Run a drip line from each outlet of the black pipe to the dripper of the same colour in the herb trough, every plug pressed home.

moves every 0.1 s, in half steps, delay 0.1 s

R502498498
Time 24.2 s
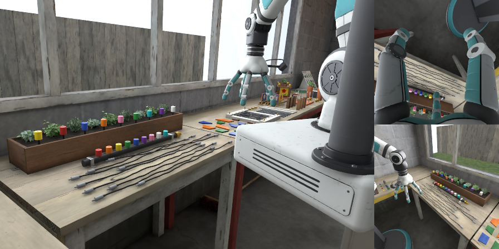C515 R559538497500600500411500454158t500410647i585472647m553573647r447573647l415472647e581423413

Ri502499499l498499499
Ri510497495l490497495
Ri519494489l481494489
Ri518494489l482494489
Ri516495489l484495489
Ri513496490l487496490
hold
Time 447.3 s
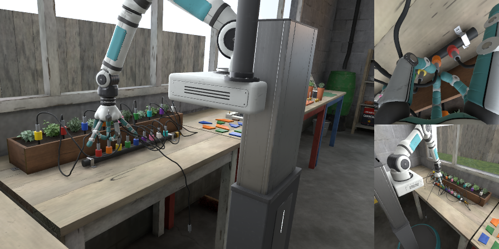C515 R423592523500600500421500561016t500484632i615463627m510513632r491512632l388464630e471441506

Ri498500502
Ri499500501
hold
hold
hold
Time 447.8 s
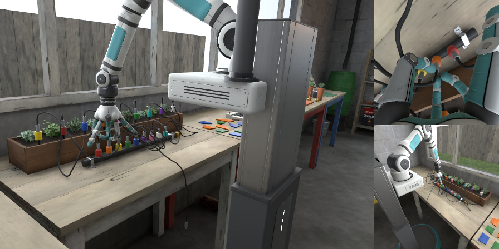C515 R423592523500600500421500561016t500484632i613463629m510513632r491512632l387463629e471441507

hold
hold
hold
hold
hold
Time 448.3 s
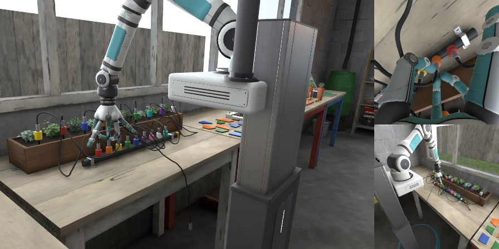C515 R423592523500600500421500561016t500484632i613463629m510513632r491512632l387463629e471441506

hold
hold
hold
hold
hold
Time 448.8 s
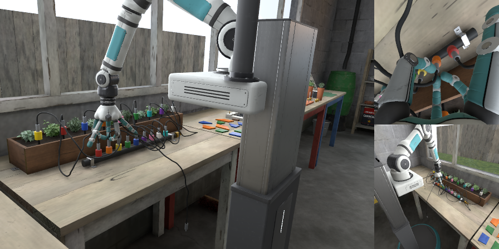C515 R423592523500600500421500561016t500484632i613463629m510513632r491512632l387463629e471441506

hold
hold
Rt500501500m499500500r500499500
R502500498t500504500m497497500r503497500
Rt500505500m497496500r503496500
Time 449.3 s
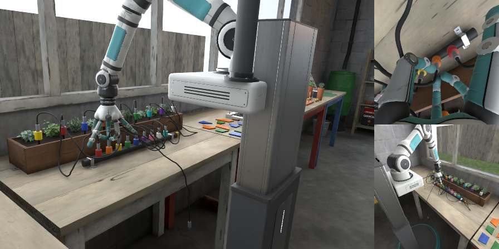C515 R423592523500600500421500561016t500484632i613463629m510513632r491512632l387463629e471441506

Rt500505500r503496500
R504500501t500505500m497496500r503496500
Rt500499500m497496500r501500500
R504506503m497496500
R504514501m496495500r500500499
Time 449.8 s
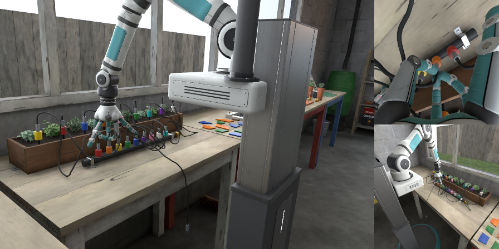C515 R423592522500600500421500561006t500490633i613463629m507509633r493509633l387463629e471441506

R506518499t500505498m497497496r503497498l501500501
R506522499t500505499i497501502l503501503
R508518499i496502504l504501504
Ri496502504r504496497l503501503
hold
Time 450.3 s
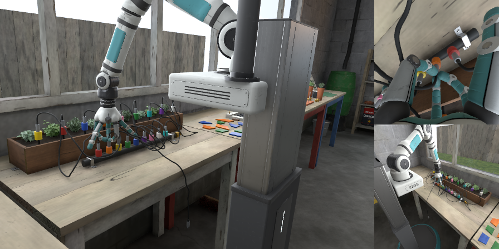C515 R423594522499600500421500561006t500490630i610464631m506509633r493510633l389464631e470442507

Rt500504499i496501503m496495496r504495496l502500501
hold
Rt500505498m496494495r505494495l501500501
Rt500506498i497501502r505493495l504502503
hold
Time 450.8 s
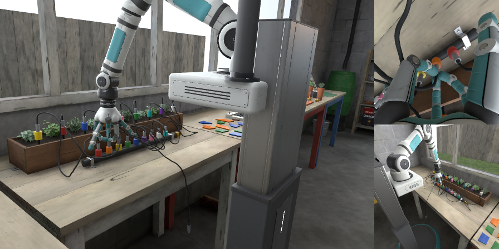C515 R423594522499600500421500561006t500490630i606466635m506509633r492510633l392464633e470442507

Rt500507497i497501502m495493494r506492494l503501502
Ri498501502m495492494l503501502
hold
Rt500508496i498501502m494492493r507491493l504501503
hold
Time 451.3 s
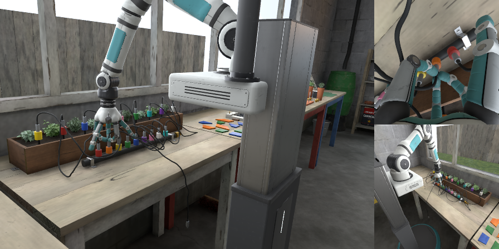C515 R423594522499600500421500561006t500490630i603467637m506509633r493510632l397466637e470442507

Rt500509495m493491492r507490493l503501502
hold
Rt500510494i499500501m493490492r508489492l502501501
hold
Rt500511493m492489491r508489491l502501501
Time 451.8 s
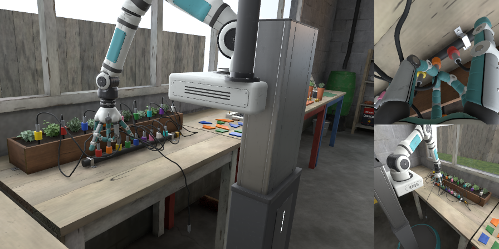C515 R423594522499600500421500561006t500490630i601467639m506509633r493510633l400468639e470442507

Ri501500499m492489490r509488490
hold
Rt500513492m491488489l502500501
Rt500513491i498501501r510487489l502500502
hold
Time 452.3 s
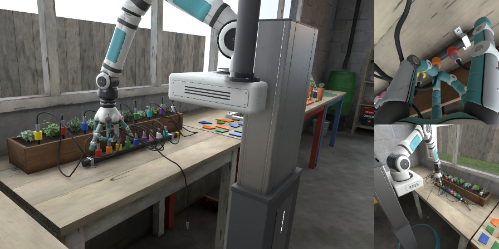C515 R423594522499600500421500561006t500490630i602467638m506509633r493510633l402468640e470442507

Rt500514490i496501503m491487488r510486488l502501502
Ri495501503m490487487
hold
Rt500515488i498501501m490486486r511485486
Ri498501501
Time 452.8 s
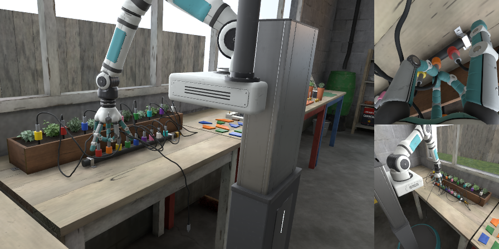C515 R423594522499600500421499561006t500491630i596468642m506509633r493510633l405469642e470442507

hold
Rt500516487i497501501m489485485r512484485l501500500
hold
Rt500517486i496501502m489484484r512484484l502501501
Ri497501502l503501502
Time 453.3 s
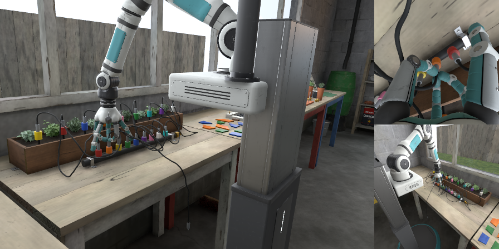C515 R423594522499600500421499561006t500491630i593470643m506509633r493510633l406469643e470442507

Rl504501502
hold
hold
hold
Rl501501500
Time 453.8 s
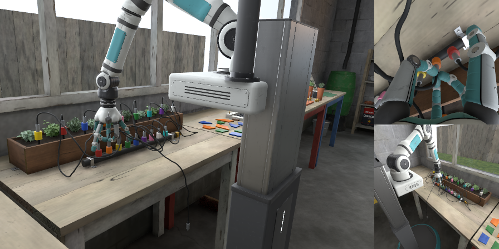C515 R423594522499600500421499561006t500491630i590470645m506509633r493510633l410470645e470442507

hold
hold
hold
hold
hold
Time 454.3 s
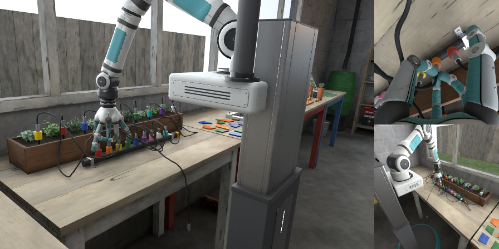C515 R423594522499600500421499561006t500491630i590470645m506509633r493510633l411471645e470442507

hold
hold
hold
hold
hold
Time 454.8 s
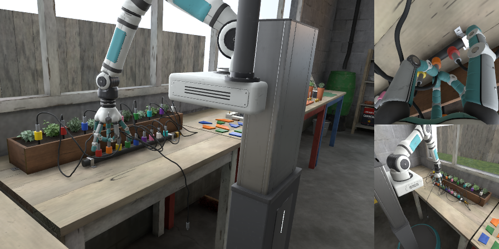C515 R423594522499600500421499561006t500491630i590470645m506509633r493510633l411471645e470442507

hold
hold
hold
hold
hold
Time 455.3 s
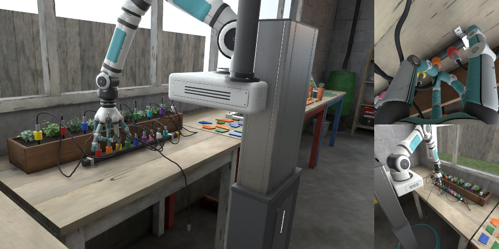C515 R423594522499600500421499561006t500491630i590470645m506509633r493510633l411471645e470442507

hold
R504508501t500517487r512484485
R504502503t500510492i507498496m493490490r508489490l493497497
R502500502t500499499i513496492m500499496r501498496l487495492
R502498500t500491502i519494487m504505499r497505499l483494489
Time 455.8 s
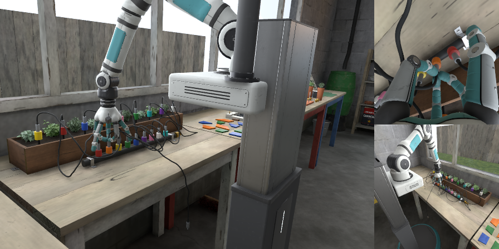C515 R423594522500600500421500561006t500491631i591470645m506509633r493510633l410471644e470442507

R502486500505500495500t500490502i517495488m505507499r496506499l484495489
R500468500512500490500t500490503i515495487m504507502
R500448500521500486500t500496501i509497492m502504501r498503501l493498494
R502432500526500480500t500500501i505499495l497499497
R508414503528500479500t500502500i505499495
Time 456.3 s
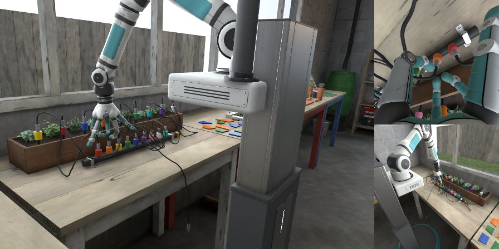C515 R423588523506599508421500561022t500480633i612463630m511515632r489515632l389464631e471439503

R514402503528500479500i502500498
R527398497526500478500i500500499l496499496
R538400491524500482500i499500501
R543408489514500490500
R545422490503500496500i501500499l498499498
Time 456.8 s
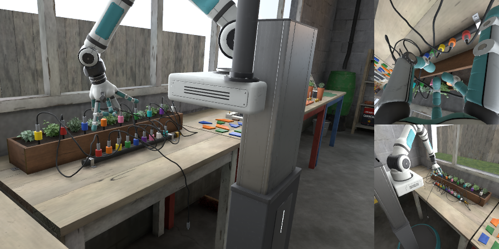C515 R428563523524592531421500561021t500482633i612464630m511515632r489515632l390464632e478427492

R553450487491500504500l498499498
R564478485481500513500l497499497
R578498486477502516500m500499500
R584506485476502518500
R578512486476500518500
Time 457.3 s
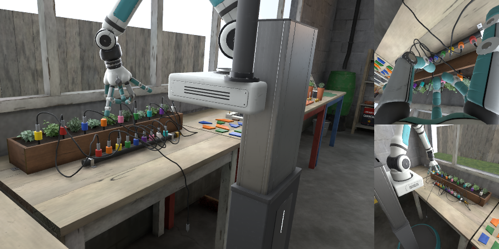C515 R443552519517596523421500561021t500482633i613464629m511515632r489515632l389464631e496413492

R565516489476500518500
R552516493476500518500
R539512497477500516500
R520506500486500510500
R508502499
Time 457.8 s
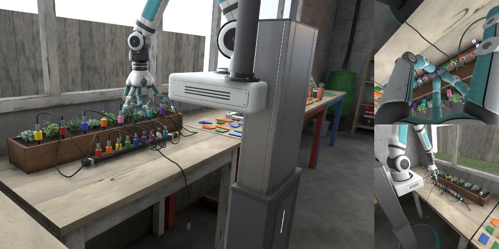C515 R458556516501600502421500561021t500482633i613464629m511515632r489515632l389464631e508408495

hold
hold
hold
hold
hold
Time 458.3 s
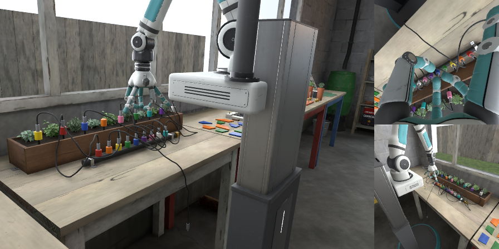C515 R459557516500600500421500561021t500482633i613464629m511515632r489515632l389464631e509407495

hold
hold
hold
hold
hold
R508508499500516500500t500499499m501501500
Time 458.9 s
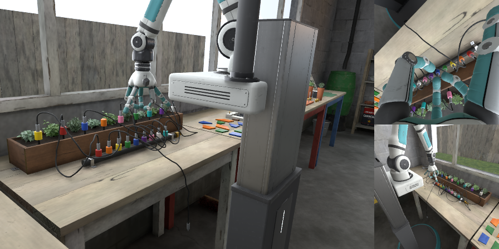C515 R459557516500600500421500561021t500482633i613464629m511515632r489515632l389464631e509408495

R515518497500530500500t500495499m503504500r498503500
R521528496500536500500t500492500m505507500r496506500
R527536495500538502500t500492500r495506500
R532546494500538502500
R538552491500536500500t500498500
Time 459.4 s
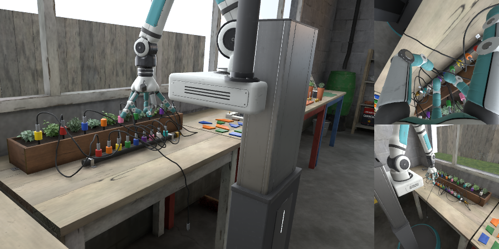C515 R463563515500600500438500579033t500475632i613464629m515520632r486519632l389464631e506409497

R538556491500536500500
R538558491500536500500
R536560490500536500500
R534560492500536500500
R525548494500528502500
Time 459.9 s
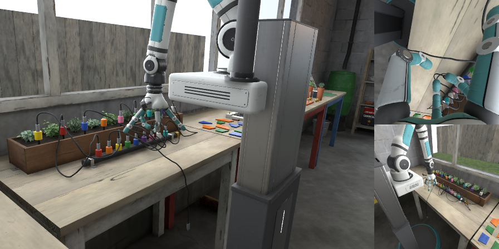C515 R472578512500600500468500595038t500473632i613464629m516522632r484521632l389464631e494417503

R514534499501520504500
R511526498503516505500
R511526496501516504500
R511532496500520502500
R511542498496528497500
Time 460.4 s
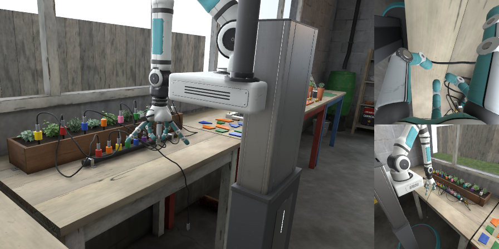C515 R476589511498600501489498599038t500473633i613464629m516522632r484521632l389464631e485424507

R509548497496534497500
R507548497498536498500
R507542497500526500500
R507536497500512500500
R504530499
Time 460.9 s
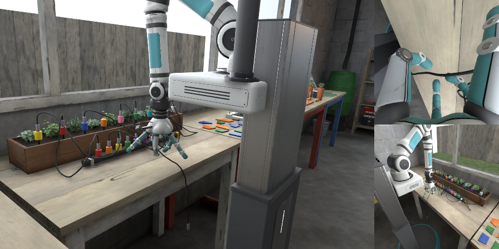C515 R477601510500600500516500599038t500473633i613464629m516522632r484521632l389464631e476436511

R504526499
R504520499
R504516501
R504510501
hold
